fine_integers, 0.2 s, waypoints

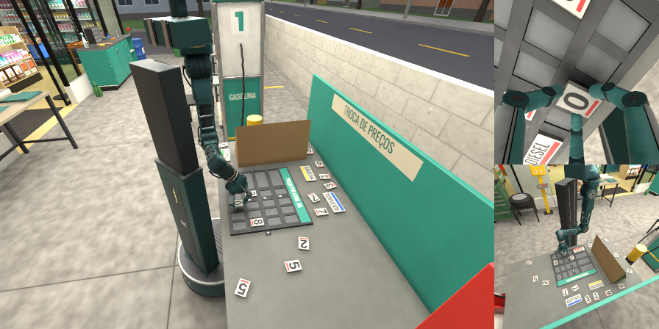R -19 -280 34, 0 0 -100, -75 66 0, 43, tips 0 -29 152, 25 14 152, -27 16 152. Base. Camera -539 -822 819, 59 54 -60, 66 -75 -2
-1924,-28042,3423,13014,-28546,26,4321,0,-2932,15215,2490,1438,15196,-2740,1582,15220,0,0,0

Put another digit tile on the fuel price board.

-1978,-27976,2171,13042,-28513,43,2905,0,-2576,15108,1737,1186,14946,-1948,1387,15025,2,1,-6
